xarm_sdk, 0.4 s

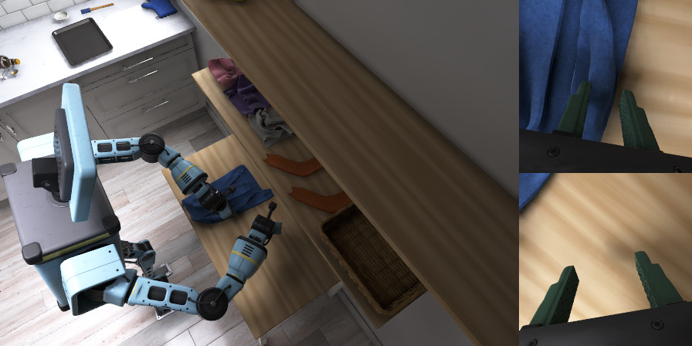R 614 -287 914, 31 22 -93, 76 -65 10, 60. L 527 -107 849, 38 -2 -93, -7 -100 -1, 31. Base. Camera 322 -699 2236, 26 43 -87, 85 -53 -1
right.set_servo_cartesian([613.7, -286.8, 914.0, 174.1, -21.4, 51.6])
right.set_gripper_position(467)
left.set_servo_cartesian([527.3, -106.8, 848.8, -179.5, -22.2, -4.0])
left.set_gripper_position(240)
base.move(0.0, 0.0, 0.0)

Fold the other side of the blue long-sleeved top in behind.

right.set_servo_cartesian([613.8, -286.2, 914.4, 174.1, -21.4, 51.6])
left.set_servo_cartesian([528.0, -105.8, 825.2, -179.4, -22.4, -4.2])
base.move(-0.2, 0.0, 0.0)
